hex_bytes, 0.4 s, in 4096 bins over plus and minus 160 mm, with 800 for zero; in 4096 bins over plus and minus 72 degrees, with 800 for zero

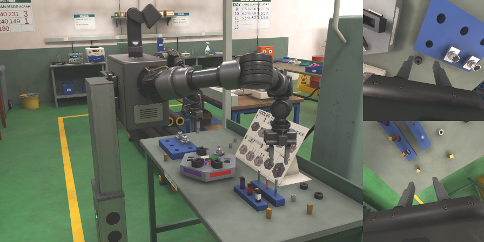R 356 518 1251, 0 100 0, 100 0 -2, 44. L 62 604 1945, 0 100 0, -50 0 86, 48. Base. Camera 751, -1 27 96, 100 2 0

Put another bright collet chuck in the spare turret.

80080080080080080099986ABCB85E8037FC8DE8FC800800800
